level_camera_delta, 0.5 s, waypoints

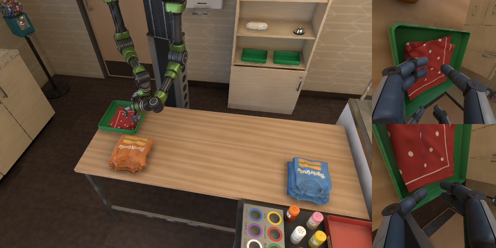R -393 1098 1242, -61 78 14, -76 -63 17, 22, tips 0 -20 146, 12 19 146, -12 19 146. L -422 1098 1110, -61 78 14, -76 -63 17, 22, tips 0 20 146, 12 -19 147, -12 -19 146. Base. Camera 1190, -4 73 68, 100 6 0

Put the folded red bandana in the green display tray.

R510457492495499490507t500496500i500504500m500504500 L509456485495499490507t500504500i500496500m500496500 B500500500
